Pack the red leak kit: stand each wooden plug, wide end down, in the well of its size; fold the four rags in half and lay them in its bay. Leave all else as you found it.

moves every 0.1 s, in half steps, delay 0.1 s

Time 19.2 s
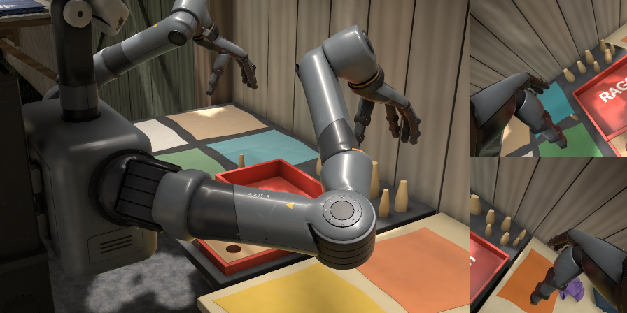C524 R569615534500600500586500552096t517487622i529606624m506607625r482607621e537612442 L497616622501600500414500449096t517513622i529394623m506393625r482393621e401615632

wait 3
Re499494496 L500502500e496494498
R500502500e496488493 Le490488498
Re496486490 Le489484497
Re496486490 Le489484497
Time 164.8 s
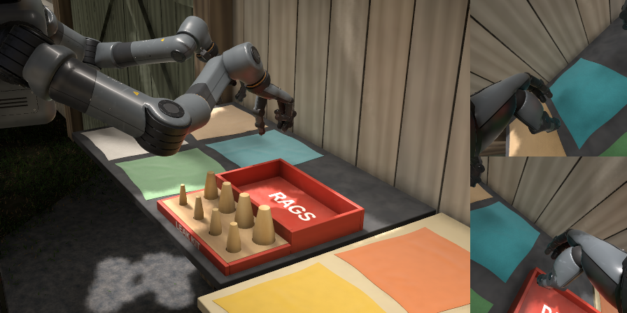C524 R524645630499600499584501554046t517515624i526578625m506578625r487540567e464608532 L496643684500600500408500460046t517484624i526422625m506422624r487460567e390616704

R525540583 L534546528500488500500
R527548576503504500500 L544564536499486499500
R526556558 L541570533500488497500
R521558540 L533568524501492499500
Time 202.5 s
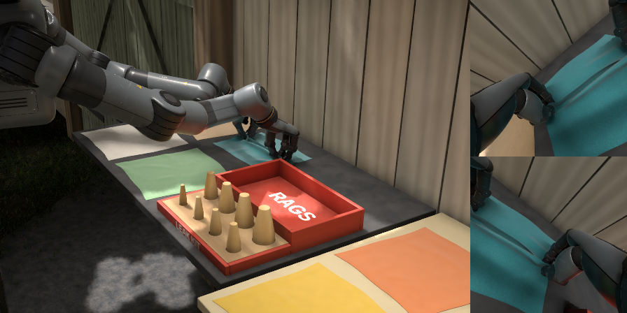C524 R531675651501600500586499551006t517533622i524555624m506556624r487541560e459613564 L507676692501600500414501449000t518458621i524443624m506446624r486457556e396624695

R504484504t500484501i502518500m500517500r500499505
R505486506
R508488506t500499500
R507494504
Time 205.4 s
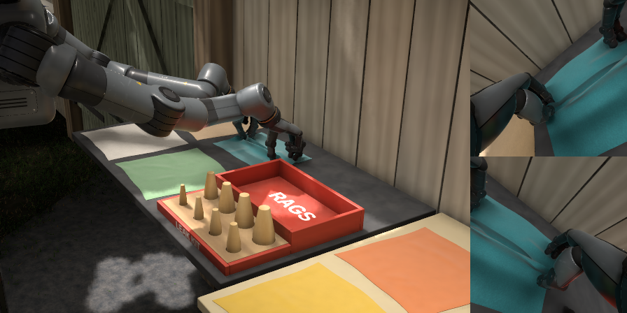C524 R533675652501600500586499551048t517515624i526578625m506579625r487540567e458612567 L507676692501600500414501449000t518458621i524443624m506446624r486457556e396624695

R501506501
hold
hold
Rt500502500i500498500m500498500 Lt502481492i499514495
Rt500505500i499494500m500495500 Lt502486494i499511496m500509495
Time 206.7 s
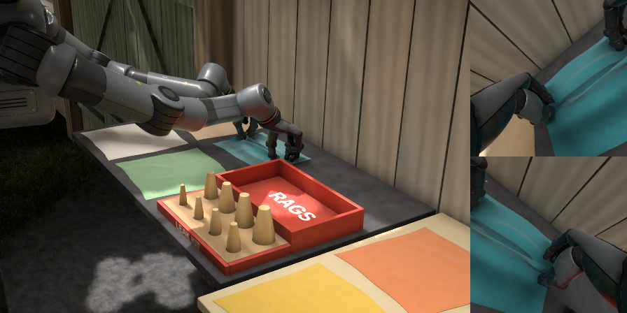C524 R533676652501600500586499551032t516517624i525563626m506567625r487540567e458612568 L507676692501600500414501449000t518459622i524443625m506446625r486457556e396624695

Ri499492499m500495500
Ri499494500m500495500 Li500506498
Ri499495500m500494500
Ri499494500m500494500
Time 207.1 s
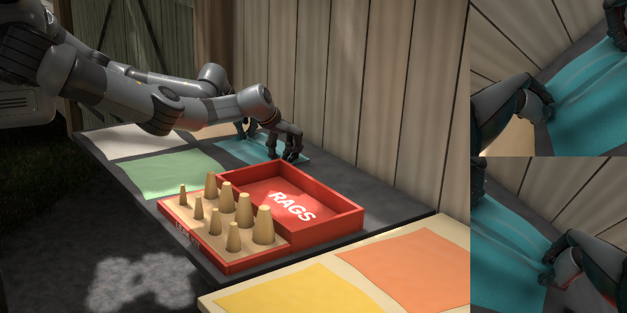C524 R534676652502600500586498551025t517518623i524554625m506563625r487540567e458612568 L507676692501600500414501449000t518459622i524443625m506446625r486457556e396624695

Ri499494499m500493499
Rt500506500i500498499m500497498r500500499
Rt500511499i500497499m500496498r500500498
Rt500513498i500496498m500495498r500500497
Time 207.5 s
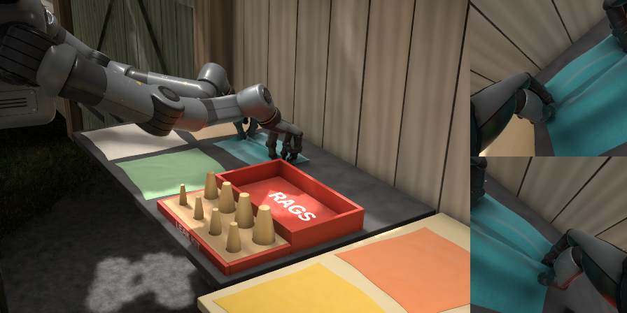C524 R533676652502600500586498551018t517519623i524548624m506558624r487540566e458612568 L507676692501600500414501449000t518459622i524443625m506446625r486457556e396624695

Rt501512498i500497499r500500497
Rt501509499i500497499m500496499r500500497
Rt501508499m500497500r500500497
Rt501508499r500500497
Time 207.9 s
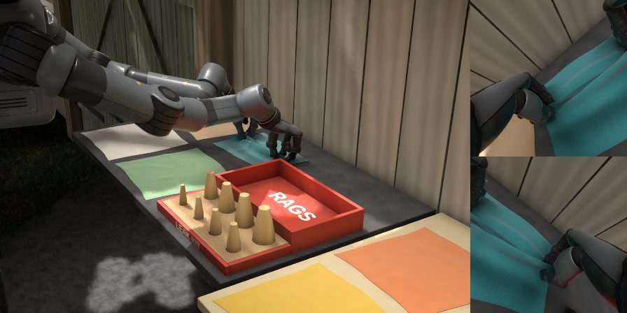C524 R533676652501600500586499551005t517528623i523545623m506553623r487540563e458612568 L507676692501600500414501449000t518459622i524443625m506446625r486457556e396624695

Rm500497500r500500497
Rt500508498r500500497
hold
Rm500498499r500501498
Rt501508499
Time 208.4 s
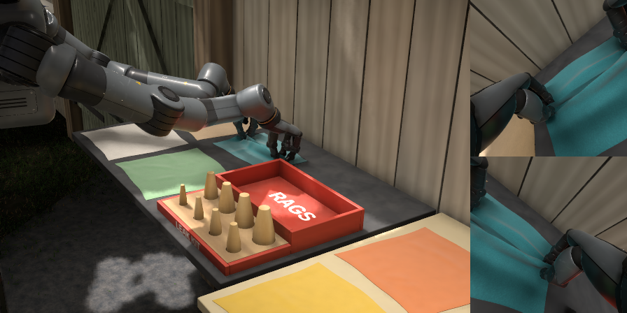C524 R533676652501600500586499551003t517529623i523545623m506551623r487540558e458612568 L507676692501600500414501449000t518459622i524443625m506446625r486457556e396624695

Rr500501499
Rm500498499r500501499
Rt501509498m500497499r500502499
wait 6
Rt501511498i500496499m500497499 L497508500t500493498i499507498m500506497
R503502500t501517495i499493497m500495497 L497506500t501488495i499510496m500509495r500500501
R503498500t502518495m500494497 L497502503t501486494i499511496
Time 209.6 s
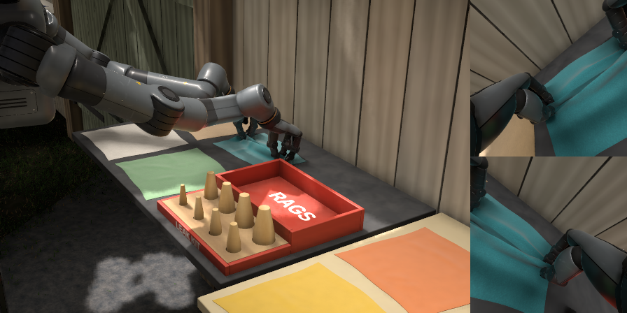C524 R533676652501600500586499551001t517530623i523546623m506549623r486543556e458612568 L507676692501600500414501449000t518458622i524443625m506446625r486457556e396624695

R503494500 L498496504
R501488499 L499488501m500510496
R500482500t502517494m500494497 L500480500r500500499
R500476500500500503500e507486493 L500474500
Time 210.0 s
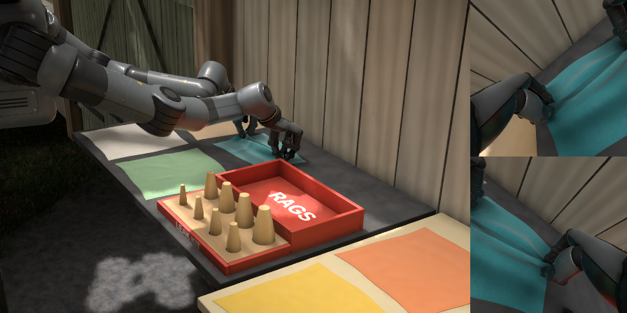C524 R534674652501600500586499551000t517531623i523546623m506548623r486543556e459612567 L507675692500600500414500449000t517459622i524443625m506446625r486457557e396624695

R500472500e512484492 L500470500m500509495
R500468500 L500468500
R499466499 L500464500
R499464499 L499460499
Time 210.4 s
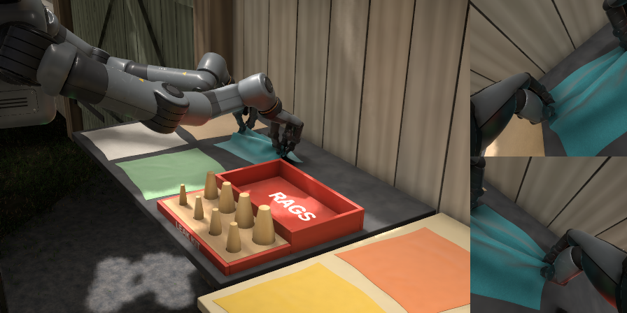C524 R534668652500600500586500551000t517531623i523546624m506547622r486543556e461609565 L507668692501600500414501449000t517459622i524444625m506447625r486457556e396622697

R499464499 L499460499
R500464500 L499462499
R500466500 L500462500
R500466500 L500460500
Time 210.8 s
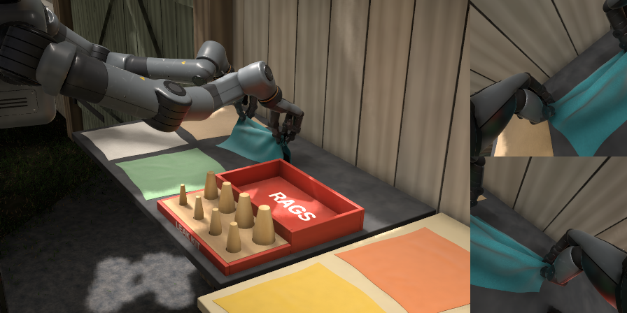C524 R533660652500600500586500551000t517531623i523546624m506547622r486543556e462607563 L506660692501600500414501449000t517459622i524444625m506447625r486457556e396620698

R501466499 L497460500
R500464500 L499460499e505484509
R499468499 L499462499e507482510
R499470499 L499466499
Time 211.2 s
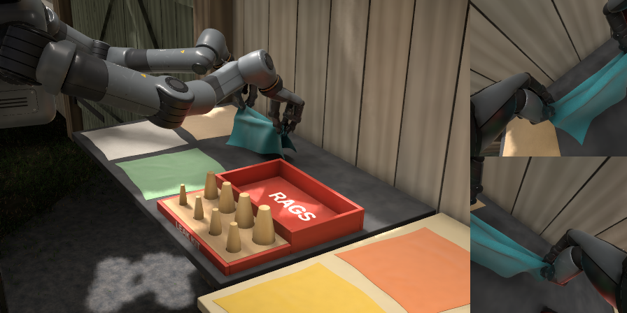C524 R533653652500600500586500551000t517531623i523546624m506547622r486543556e464605562 L506651692501600500414501449000t517459622i524444625m506447625r486457556e397617700

R499474499 L500470500499500501500
R500476500 L500474500
R500480500 L499476499
R500484500 L499482499
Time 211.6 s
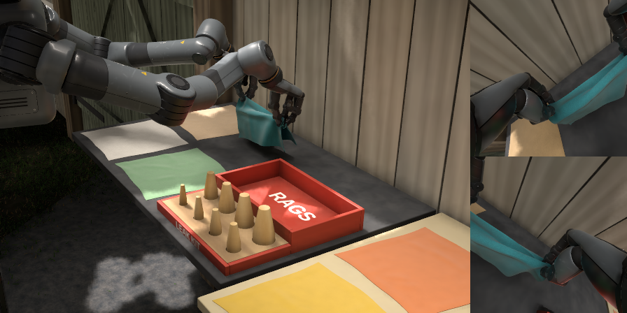C524 R533648652500600500586500551000t517531623i523546624m506547622r486543556e465603561 L506645692500600500414500449000t517459622i524444625m506447625r486457556e398615701

R500488500 L500486500
R500492500 L500490500
L500494500
hold
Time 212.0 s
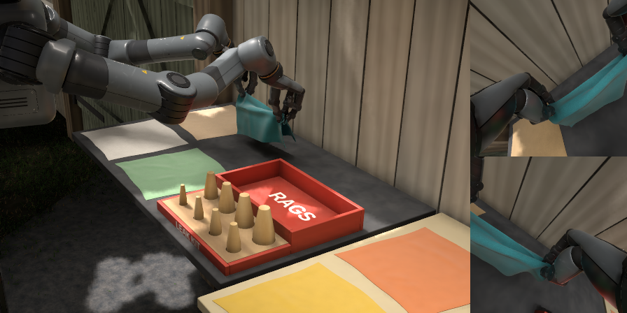C524 R533645652500600500586500551000t517531623i523546624m506547622r486543556e465602561 L506642692500600500414500449000t517459622i524444625m506447625r486457556e399614701

hold
hold
hold
hold
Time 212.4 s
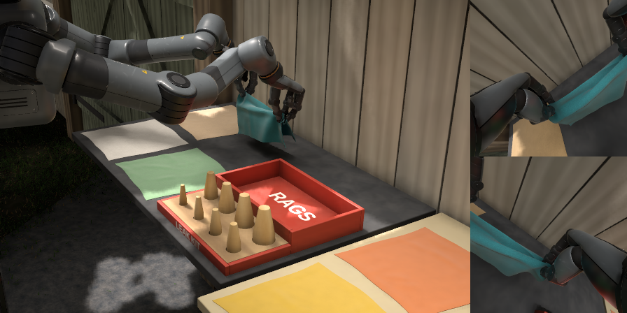C524 R533645652500600500586500551000t517531623i523546624m506547622r486543556e465602561 L506642692500600500414500449000t517459622i524444625m506447625r486457556e399614701

hold
hold
L497498500
hold
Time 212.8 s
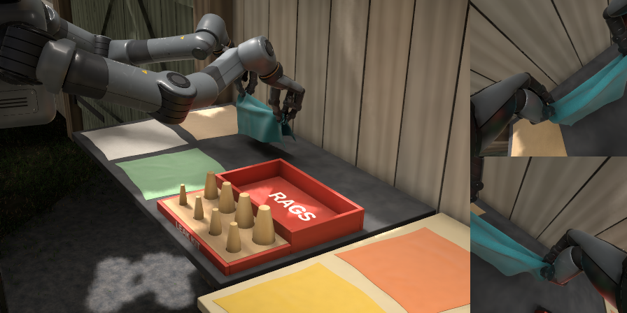C524 R533645652500600500586500551000t517531623i523546624m506547622r486543556e465602561 L506642692500600500414500449000t517459622i524444625m506447625r486457556e399614701

R499498499
hold
hold
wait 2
R500500500
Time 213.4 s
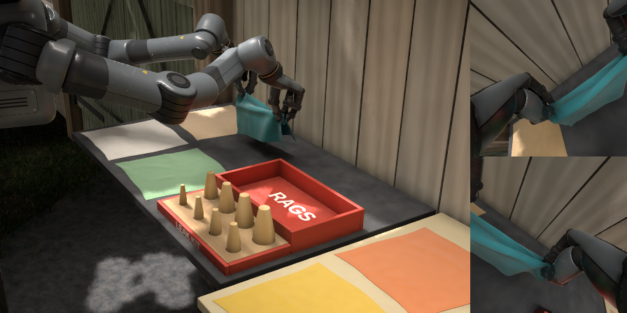C524 R533645652500600500586500551000t517531623i523546623m506547622r486543556e465602561 L506642692500600500414500449000t517459622i524444625m506447625r486457556e399614701

hold
hold
hold
hold
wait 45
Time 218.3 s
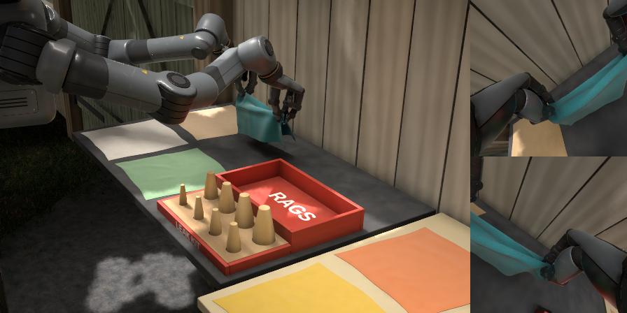C524 R533645652500600500586500551000t517531623i523546624m506547622r486543556e465602561 L506642692500600500414500449000t517459622i524444625m506447625r486457556e399614701

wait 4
R502500496 L500498497
R504500493 L503498494
R508500488 L508498488
R511500482 L511498482
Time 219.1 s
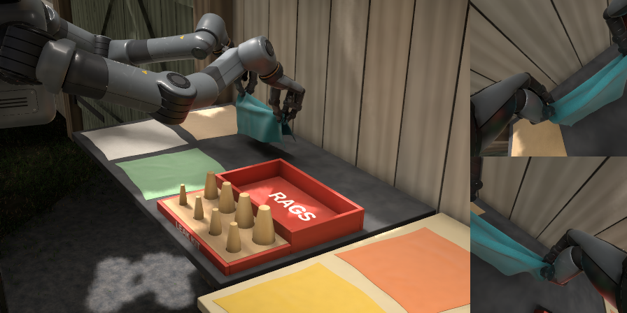C524 R533645651500600500586500551000t517531623i523546623m506547622r486543556e466602560 L506642691500600500414500449000t517459622i524444625m506447625r486457556e399614701

R515500475 L514498474
R520500468e506494478 L517498468
R523502463 L521498461
R527502456 L526498457
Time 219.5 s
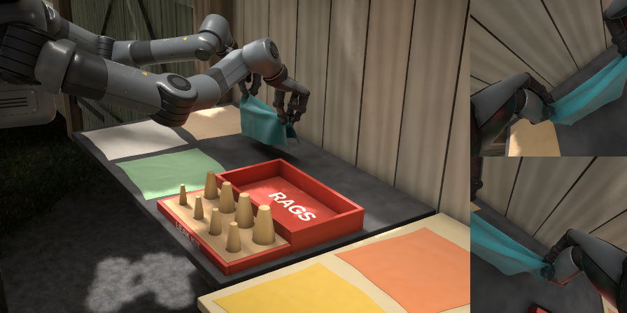C524 R536645647500600500586500551000t517531623i523546624m506547622r486543556e466602557 L509641687500600500414500449000t517459622i524444625m506447625r486457556e403614698

R529502449 L530496450
R535502443 L533498445
R535504440 L535496440501500499500
R536502439 L535496438
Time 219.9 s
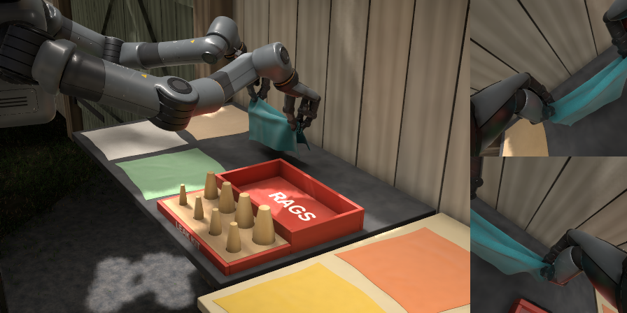C524 R543646636500600500586500551000t517531623i523546623m506547622r486543556e467602550 L515641675500600499414499449000t517459622i524444625m506447625r486457556e411613692

R536502439t502517495 L535496438
R536502439 L536496439
R537502440 L535496440e540482460
R536502439 L535496440e538480459
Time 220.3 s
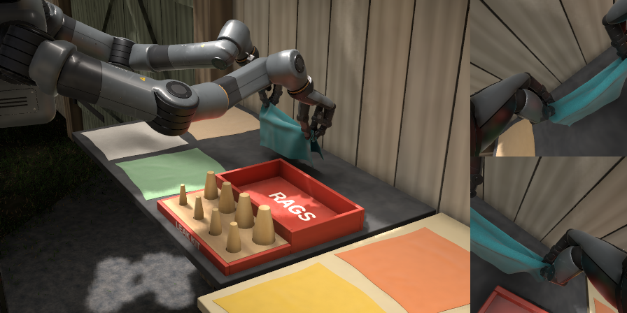C524 R551647623500600500586500551000t517531623i523546624m506548623r486543556e468602544 L523640662500600500414500449000t517459622i524444625m506447625r486457556e420612683

R536502439 L535494440e537480455
R536502439 L536494439
R536502439 L536496439
R536504439e503488486 L535496440
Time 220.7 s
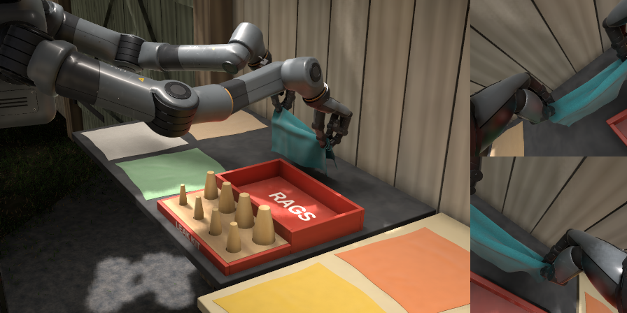C524 R559647610500600501586500551000t517531623i523546624m506548623r486543556e468601539 L531640649500600500414500449000t517459622i524444625m506447625r486457556e428607673

R537502440e506482489 L535496440
R536502439 L535496440
R536502439 L535494440
R535504438499502499500 L533494439
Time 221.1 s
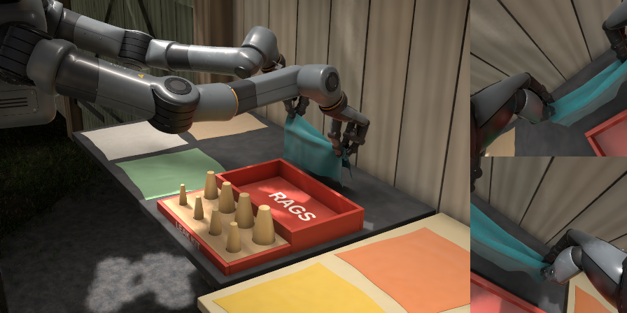C524 R566648598500600501586500551000t517531623i523546624m506548623r486543556e469598537 L538639637499600500414499450000t517459622i524444625m506447625r486457556e434601659

R525504439 L523496437
R512506437500500497500 L511498438500500497500e508472446
R493508443 L491498446e503490483
R479508454500500497500 L476500457e500506508
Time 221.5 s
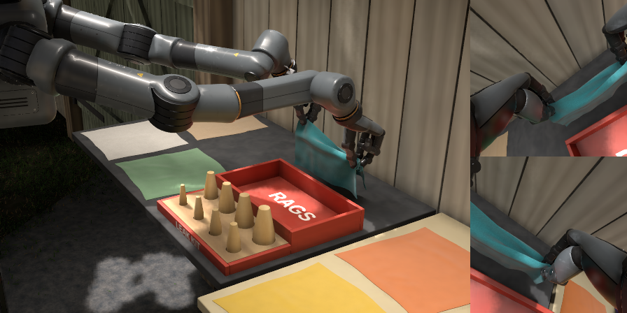C524 R572649583501600501586499550000t517531623i523546624m506548623r486543556e469597534 L544639621500600500414500450000t517459622i524443625m506447625r486457556e438593644

R474508469502500496500 L469504469
R475506482 L468506478
R483504491m500495498 L474506486
R490502495 L479504489
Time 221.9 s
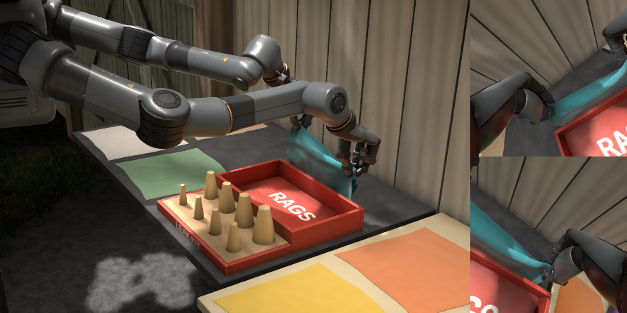C524 R568651576503600502586497550000t517531623i523546624m506547622r486543556e465600522 L538639614501600500414500450000t517459622i524444625m506447625r486457556e437596647

Rt502517494 L485502492
R497500500t502518494 L490500495
L496500498
R499500499
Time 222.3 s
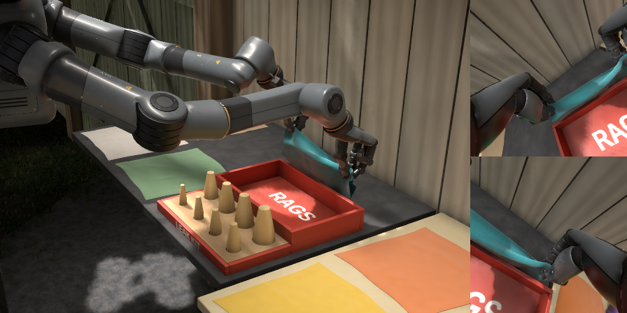C524 R566651575503600502586497551000t517531623i523546624m506547623r486543556e464600521 L535640612500600500414500450000t517459622i524444625m506447625r486457556e436599649

hold
hold
R500500500
hold
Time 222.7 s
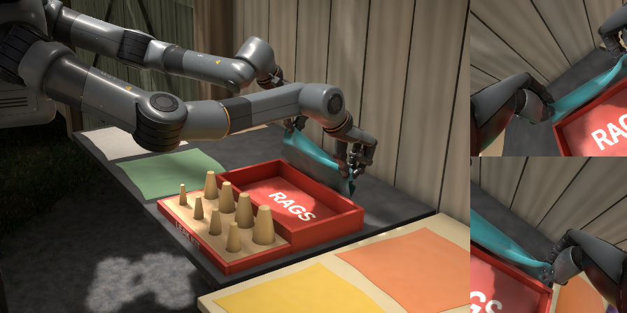C524 R566651575503600502586497551000t517531623i523546624m506547623r486543556e464600520 L535640612500600500414500450000t517459622i524444625m506447625r486457556e436599649

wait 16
R499500499 L497500500
L494502497
R494502497501500499500 L492504497501500501500
R493504496 L489506494
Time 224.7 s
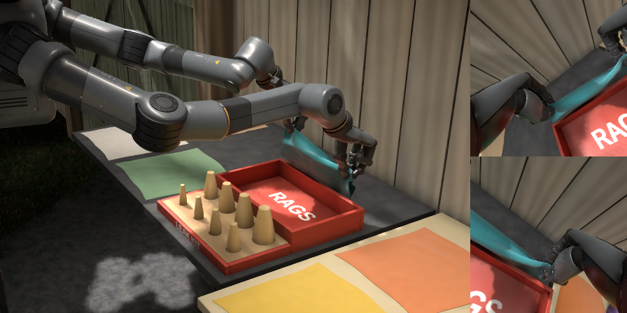C524 R566651575503600502586497550000t517531623i523546624m506547623r486543556e464601520 L534640611500600500414500450000t517459622i524444625m506447625r486457556e436599649

R492504494500500497500 L485510490
R489504494500500497500 L481512488
R486508494501500499500 L476514489499500501500
R485508492503500497500 L474516486
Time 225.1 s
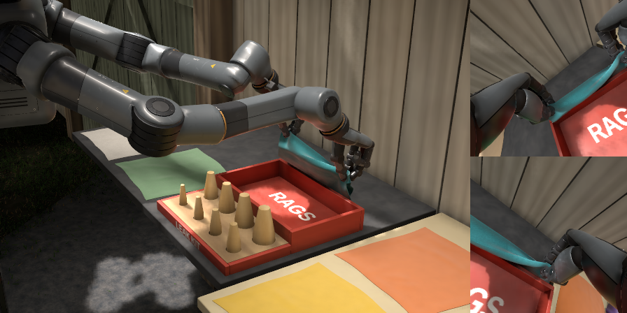C524 R564652574504600502586495550000t517531623i523546624m506547623r486543556e462602517 L531642609500600500414500450000t517459622i524444625m506447625r486457556e435601650

R482510489502500496500 L472518485
R478512488502500496500 L474518484
R477514484502500496500 L475518485500500503500
R476514486504500496500 L475520485
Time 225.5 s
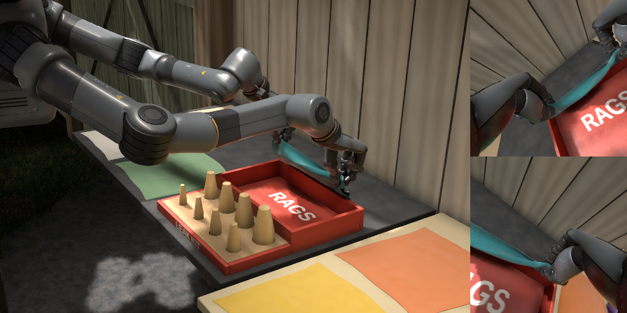C524 R561654572507600503586492550000t517531623i523546624m506547623r486543556e459604512 L525646606499600499414499450000t517459622i524444625m506447625r486457556e433606651

R478516488 L476522486
R479516489503500497500 L478524488499500501500
R482514489502500496500 L479526489498500504500
R485514490 L481528488498500504500
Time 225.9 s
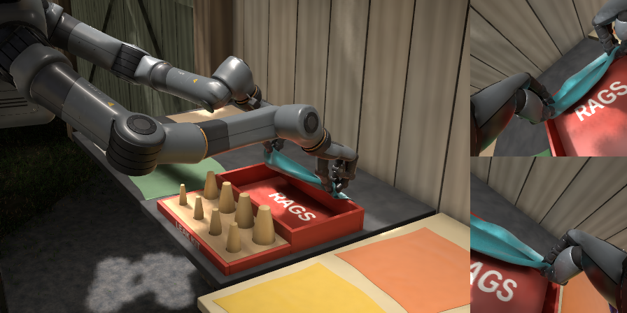C524 R556658569509599506586489550000t517531623i523546624m506547623r486543556e454606506 L520650603498600499414498449000t517459622i524444625m506447625r486457556e431610651

R485516492501500499500 L481528488
R485518492503498497500 L482528489497500503500
R485518492502500496500 L483528491e494510503
R486518491502500496500 L485530492498500504500
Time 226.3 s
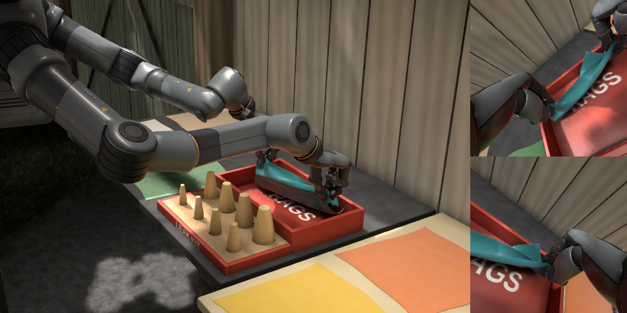C524 R553661567512599507585486550000t517531623i523546624m506547623r486543556e451608502 L516656601496600497414495449000t517459622i524444625m506447625r486457556e429613651

R488518492 L486526494
R490516493503500497500 L488522492497500503500
R493510496 L492518494
R494508497 L494516497499500501500
